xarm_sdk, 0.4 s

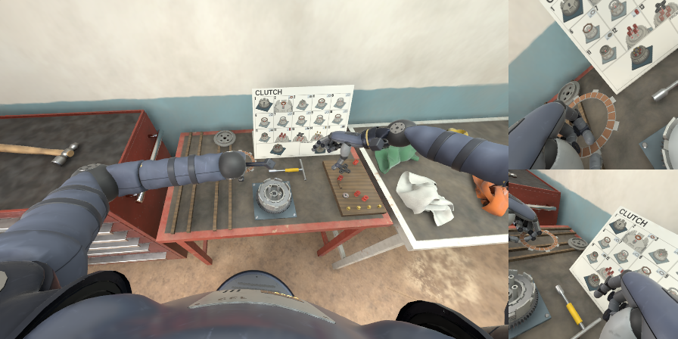R 555 -210 968, -14 33 -93, 72 68 14, 54, tips 15 0 124, 15 94 125, 6 44 74, -10 40 66, -21 39 60. L 503 86 906, 1 0 -100, -99 -14 -1, 6, tips 18 -32 107, 18 -60 109, 6 -45 63, -10 -43 56, -22 -42 51. Base. Camera 123 6 1475, 58 5 -82, 8 -100 0
right.set_servo_cartesian([554.7, -209.6, 968.1, 171.5, -19.6, 136.6])
right.set_gripper_position(478)
right.move_thumb(15.2, 0.0, 123.8)
right.move_index(15.3, 94.4, 125.2)
right.move_middle(6.2, 43.8, 74.1)
right.move_ring(-9.5, 40.0, 65.5)
right.move_little(-21.5, 39.2, 59.5)
left.set_servo_cartesian([503.2, 86.5, 906.5, -179.6, 0.2, -82.0])
left.set_gripper_position(51)
left.move_thumb(18.3, -31.6, 106.9)
left.move_index(17.9, -60.0, 108.8)
left.move_middle(6.1, -44.8, 63.1)
left.move_ring(-9.7, -42.5, 56.1)
left.move_little(-22.1, -42.1, 51.1)
base.move(0.0, 0.0, 0.0)

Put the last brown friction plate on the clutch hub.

right.set_servo_cartesian([554.6, -209.5, 968.1, 171.5, -19.6, 136.6])
right.set_gripper_position(476)
right.move_thumb(15.2, 0.3, 123.7)
right.move_middle(6.2, 43.1, 73.5)
right.move_ring(-9.5, 39.9, 65.5)
right.move_little(-20.8, 38.8, 59.6)
left.set_servo_cartesian([444.5, 4.1, 904.5, -179.9, 0.2, -81.4])
left.set_gripper_position(0)
left.move_thumb(18.4, -41.6, 101.8)
left.move_index(20.4, -49.4, 103.3)
left.move_middle(6.1, -44.8, 63.0)
left.move_ring(-9.8, -42.7, 56.0)
left.move_little(-21.6, -41.7, 51.3)
